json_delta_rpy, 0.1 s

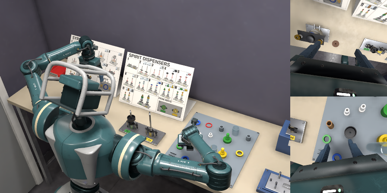R 410 -278 940, 44 23 -87, 45 -89 -1, 59. L 467 333 1122, 0 0 -100, 0 -100 0, 110. Base. Camera -631 -781 2175, 64 45 -62, 53 -85 -7

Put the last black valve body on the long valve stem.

{"right": {"position": {"x": 12.6, "y": -7.4, "z": -1.8}, "rotation": {"roll": 0.0, "pitch": -0.1, "yaw": 0.1}}}
